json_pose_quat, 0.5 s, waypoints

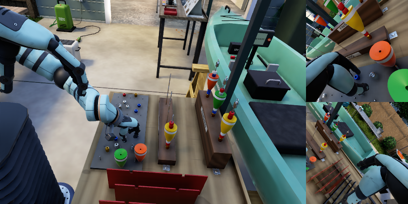R 407 -229 446, 0 0 -100, 100 0 0, 81, tips 13 -10 103, 18 89 104, 3 90 105. L 539 1 54, 0 0 -100, -91 -43 0, 15, tips 13 -20 105, 13 -59 106, 5 -36 62. Base. Camera 515 -477 616, 15 76 -63, 99 -14 7
{"right": {"position": [0.407, -0.229, 0.446], "rotation": [0.001, -0.707, -0.708, 0.000], "gripper": 0.081, "thumb": [0.013, -0.010, 0.103], "index": [0.018, 0.089, 0.104], "middle": [0.003, 0.090, 0.105]}, "left": {"position": [0.539, 0.001, 0.054], "rotation": [0.002, -0.844, 0.536, 0.001], "gripper": 0.015, "thumb": [0.013, -0.020, 0.105], "index": [0.013, -0.059, 0.106], "middle": [0.005, -0.036, 0.062]}, "base": [0.000, 0.000, 0.000]}

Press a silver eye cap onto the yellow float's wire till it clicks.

{"right": {"position": [0.408, -0.229, 0.446]}, "left": {"position": [0.551, -0.013, 0.030], "rotation": [-0.004, -0.843, 0.538, -0.004], "gripper": 0.001, "thumb": [0.013, -0.029, 0.105], "index": [0.014, -0.047, 0.106], "middle": [0.005, -0.037, 0.062]}, "base": [0.000, -0.001, 0.000]}
